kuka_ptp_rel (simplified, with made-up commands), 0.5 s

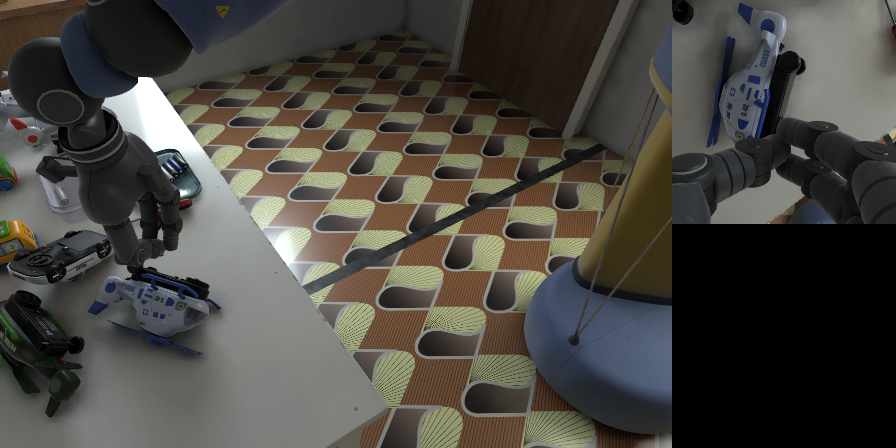R joints -53 136 -36 54 -1 68 -60, 608 -1052 902, -17 1 -98, -98 -8 17, 0, tips 0 -6 174, 15 4 176, -15 4 176. Torso joints 562. Camera 981 -728 1378, -69 -14 -71, -22 98 2

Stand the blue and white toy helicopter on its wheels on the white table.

PTP_REL {A1 -2.73, A2 -1.72, A3 5.13, A4 -4.64, A5 -4.28, A6 3.07, A7 7.81}
GRIP(22.2)
SET_thumb({thumb_x 0.0, thumb_y -23.6, thumb_z 5.4})
SET_index({index_x 0.0, index_y 23.9, index_z 4.8})
SET_middle({middle_x 0.0, middle_y 23.9, middle_z 4.9})
